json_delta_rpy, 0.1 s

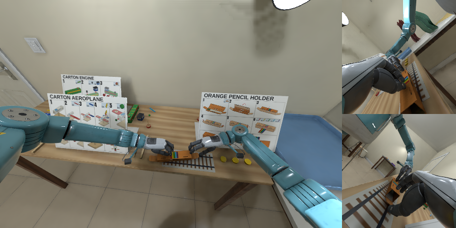R 474 -111 39, -7 53 -85, -11 84 53, 50, tips 15 15 124, 21 79 126, 4 80 126. L 452 32 54, 5 -50 -87, -7 86 -50, 2, tips 15 -39 125, 21 -55 125, 4 -56 125. Base. Head 3 41. Camera 160 4 569, 75 4 -66, 5 -100 0

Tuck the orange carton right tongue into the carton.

{"right": {"position": {"x": -0.2, "y": 4.2, "z": 0.5}}, "left": {"grip": 0.07}}
